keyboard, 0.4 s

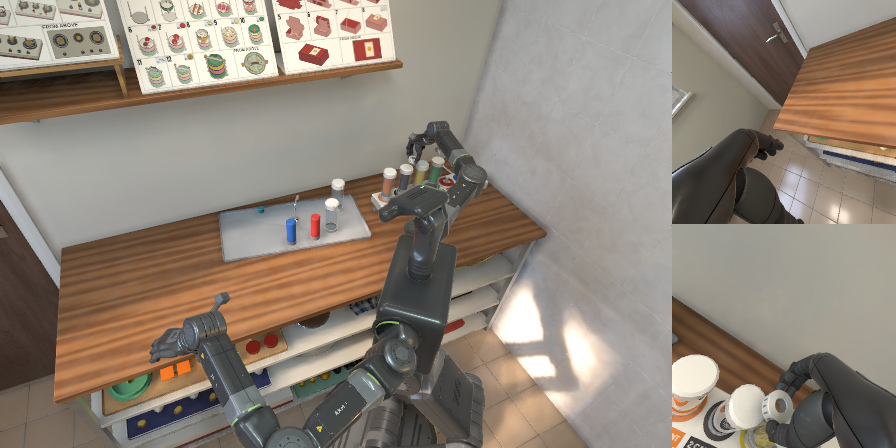R 391 1006 1551, 0 100 0, -35 0 93, 33, tips 16 22 124, 24 70 125, 7 70 125, -10 42 56, -22 42 51. L -338 954 533, 0 100 0, 95 0 -31, 96, tips 15 12 123, 21 -106 124, 4 -106 125, -13 -107 122, -28 -104 102. Base. Camera 2064, 3 68 74, 100 -4 0

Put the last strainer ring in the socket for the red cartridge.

R> d1 f1 w1 x15 L> d1 r1 w1 B -86 -79 0.1
